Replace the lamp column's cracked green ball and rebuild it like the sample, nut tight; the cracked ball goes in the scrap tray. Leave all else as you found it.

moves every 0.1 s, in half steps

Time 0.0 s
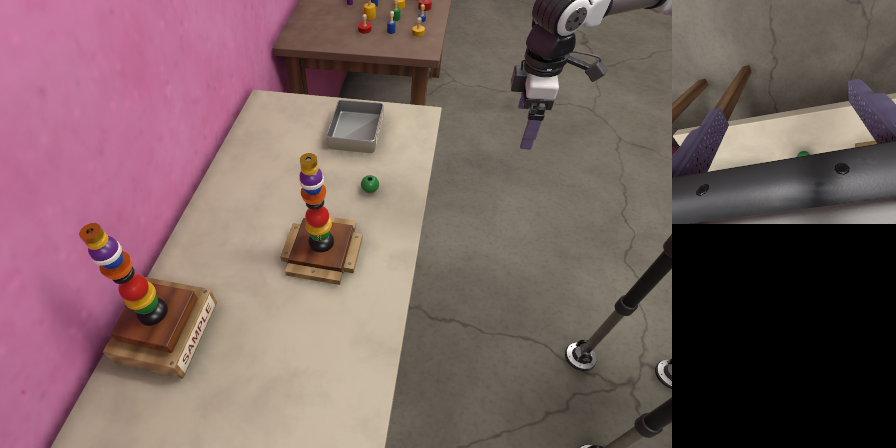C552 R582659430500600500479500402110e666614460

hold
R500494500
R500480500e500482500
R500464500e500464500
R500454500e500454500
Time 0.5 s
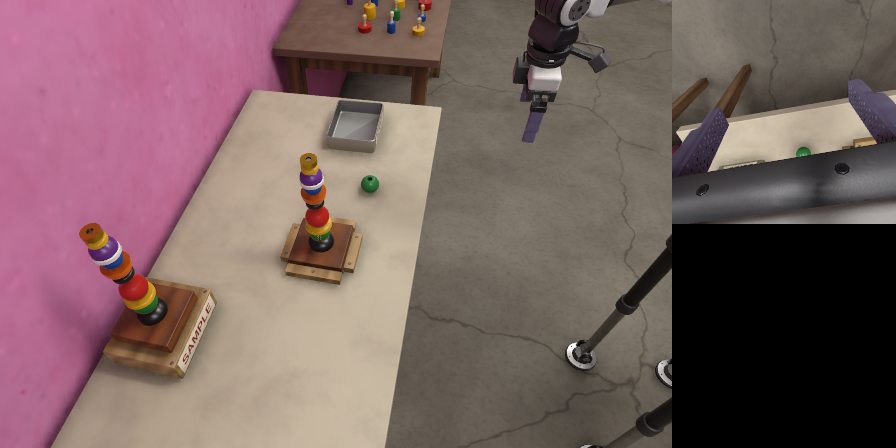C552 R582654430500600500479500402110e666610460

R500454500e500456500
R500462500e500460500
R500480500e500474500
hold
R500500500
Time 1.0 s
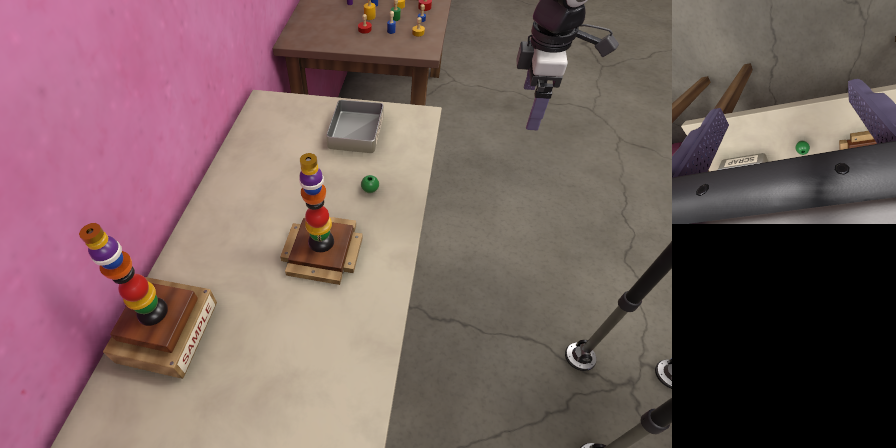C552 R582648430500600500479500402110e666602460

hold
hold
hold
B503504500
B508512500
B515522500
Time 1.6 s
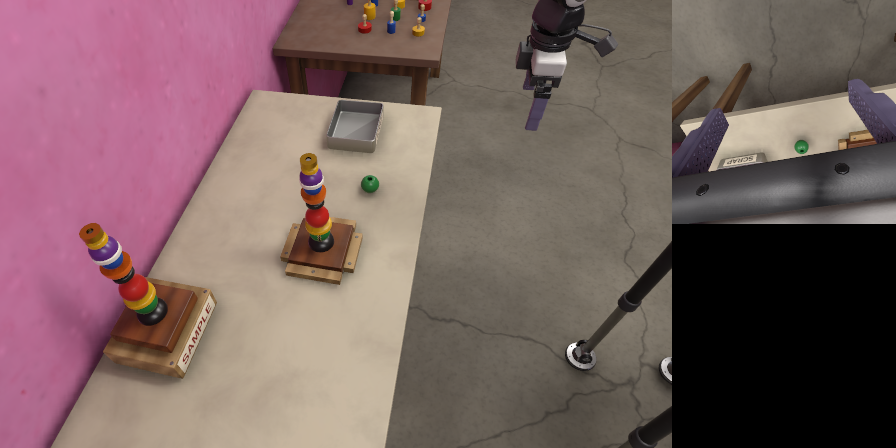C552 R581647429500600500479500402110e665603458

B519529500
B520530501
B517525501
B511515500
hold
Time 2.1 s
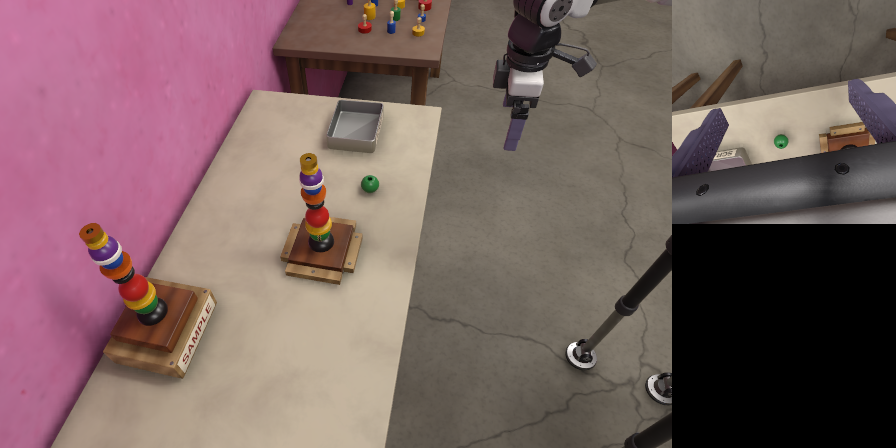C552 R569647417501600500479500402110e653602447

hold
hold
hold
hold
hold
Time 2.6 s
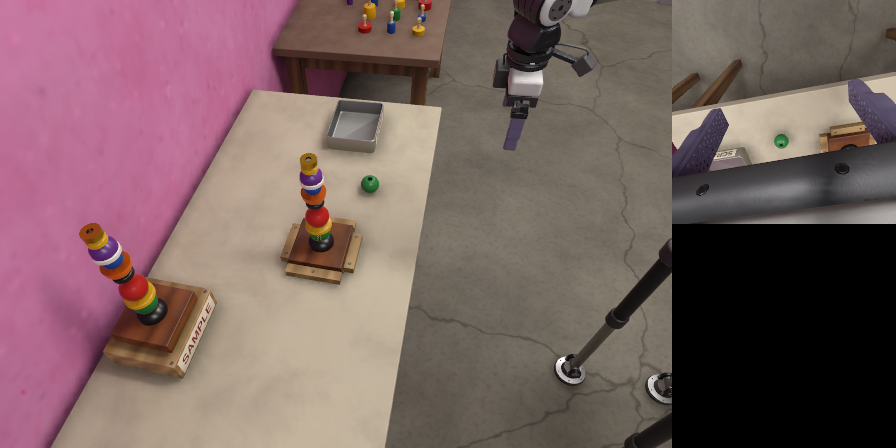C552 R569647418500600500479500402110e653603447

hold
R481496497500508500460
R461492494500516500460
R436486489500526500460
R421482488500532500500e419480502
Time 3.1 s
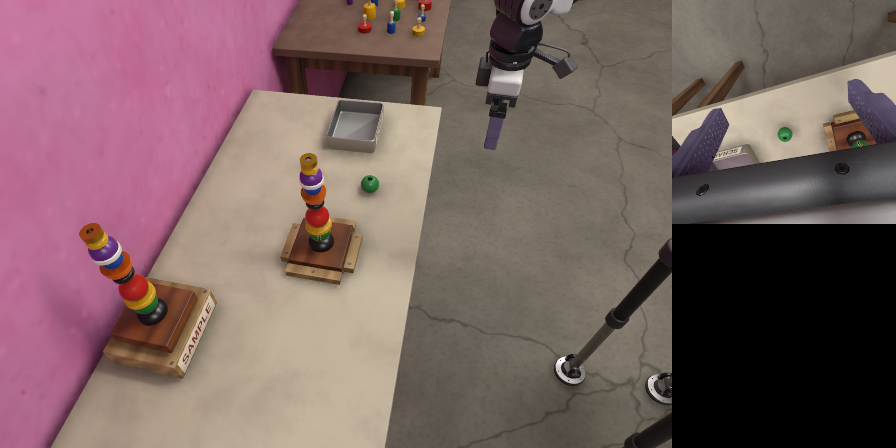C552 R560645417501600500466500406102e646599447

R413478486500536500500e407490503
R410480487499538502470
R410480487501538503500e410492493
R411480485502538501500e408502492
R411480485500536500500
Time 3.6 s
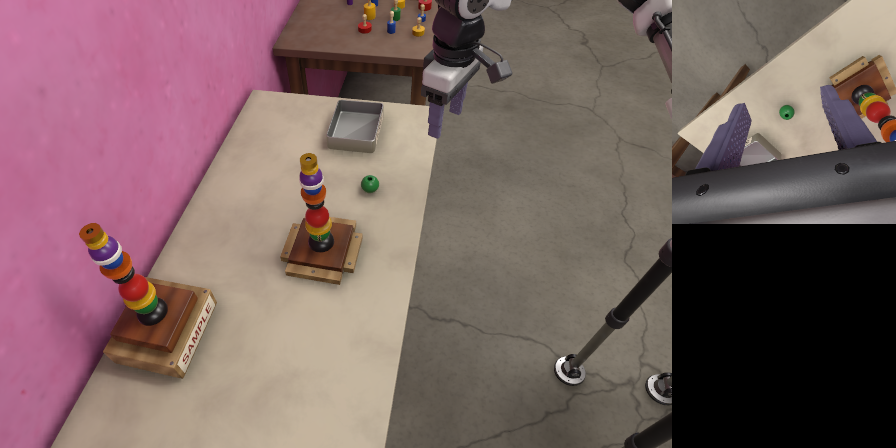C552 R537640413501600500437500423065e621597447

R410482487499536502500
R412480488499536502500
R410482487501538503500e415504474
R410486487502538501500e414510471
R410488487500538500500e418502462
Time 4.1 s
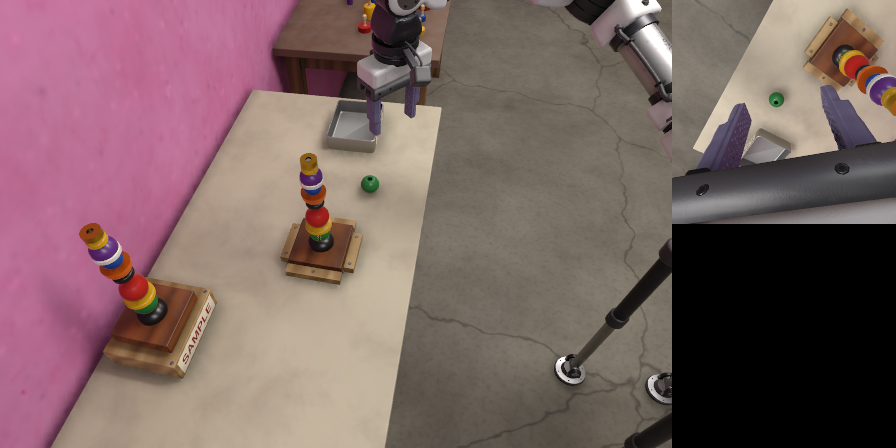C552 R513636410501600500415501448065e599596440

R410490487500536500500e423494453
R411492485499536502500e425496449
R409494486501536503500e424500447
R409496486501538503500e425504441
R410500487499536502500e423508435
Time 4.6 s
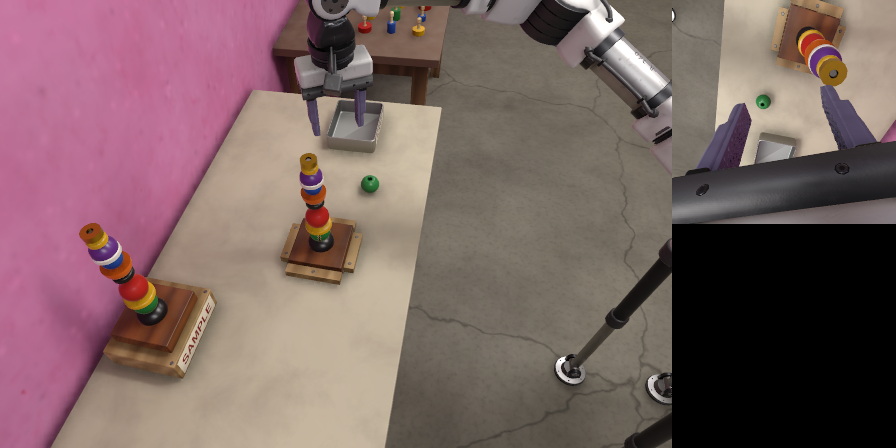C552 R490634407500600500402500479065e578596426

R417502488500534500500e428510429
R435502492502526501500
R456502494502524501500
R478502500499542502500
R491500500499568502500
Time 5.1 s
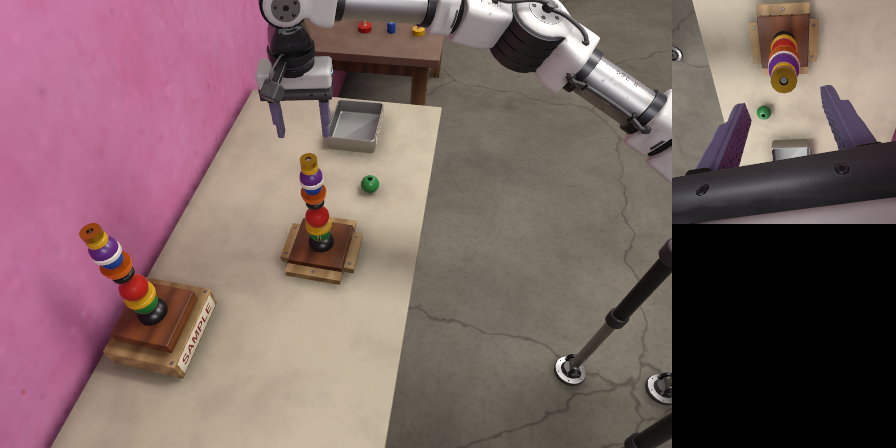C552 R478635405500600500401500512065e565598413

R499500502500582500500
R500498500500584500500e504490497
R500500500500584500500
R500500500500578500500
R500500500500550500500
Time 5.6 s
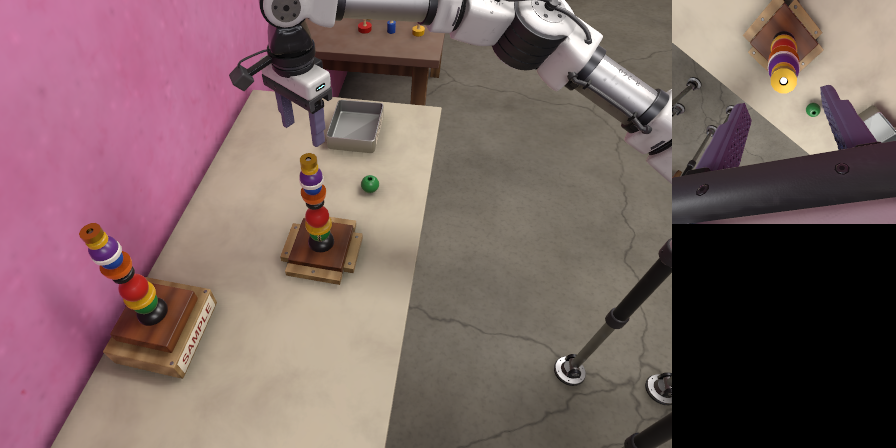C552 R478635405500600500433500574065e565597412

R500500500500520500500
hold
hold
R502516501500506500486
R502534501500512500500e505504513
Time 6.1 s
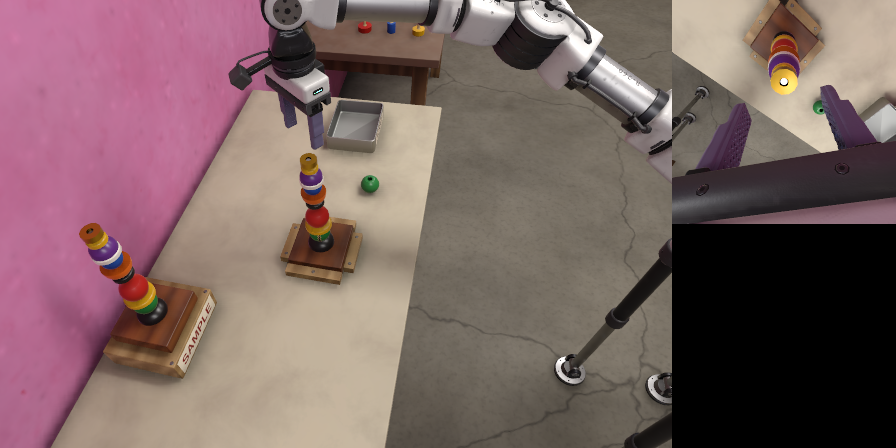C552 R478637405500600500438500579065e566597413

R501550503500518500500
R500558500500522500500
R502556501500516500500
R500548500500508500500
R500534500
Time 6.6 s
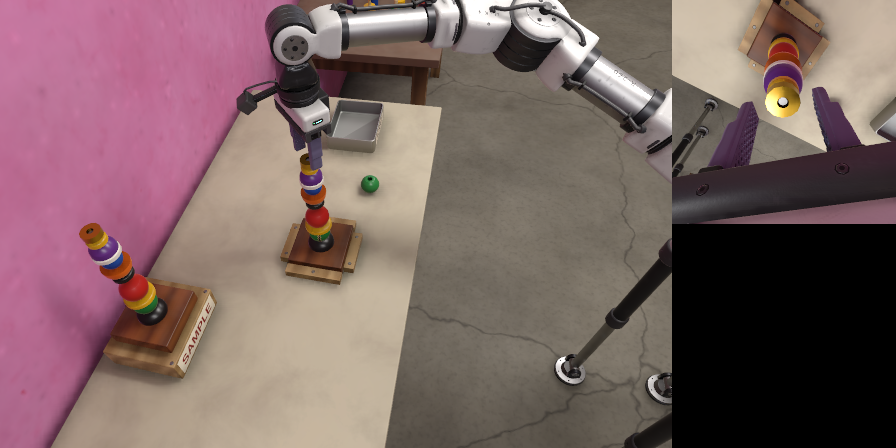C552 R478650405500600500449500586051e567601418

R500524500
R499512502
hold
R500500500
R500500500500500500460
R500500500500500500460
R500500500500500500460
